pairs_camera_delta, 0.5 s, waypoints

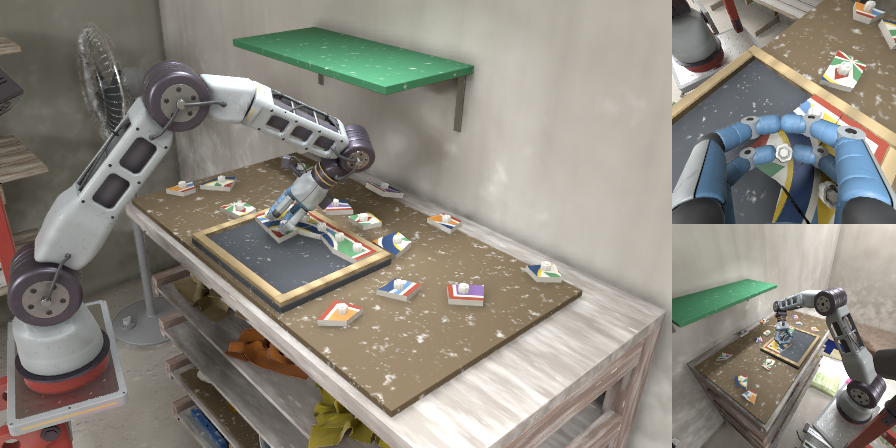R -135 -7 1414, -69 59 43, 16 -45 88, 0, tips 18 -9 130, 18 4 130, -18 16 131, -18 -16 131. Base. Camera 712, 0 -88 -47

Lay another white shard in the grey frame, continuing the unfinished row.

position x=+0 y=-3 z=-1 rotation rx=+0.0 ry=+0.1 rz=-0.1 grip=+33 thumb thumb_x=+0 thumb_y=-17 thumb_z=+0 index index_x=+0 index_y=+21 index_z=+0 middle middle_x=+0 middle_y=+10 middle_z=+0 ring ring_x=+0 ring_y=-8 ring_z=+0
